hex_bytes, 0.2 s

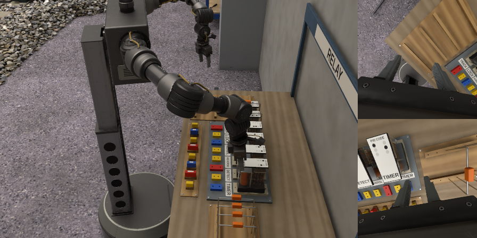R 224 1021 1055, 14 99 -1, -9 0 -100, 30. L 124 988 1879, 9 99 5, 49 0 -87, 71. Base. Camera 1255, -2 60 80, 100 3 0

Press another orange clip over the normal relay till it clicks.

7A7A5D814800800800BB18008008008008008005B9800800800
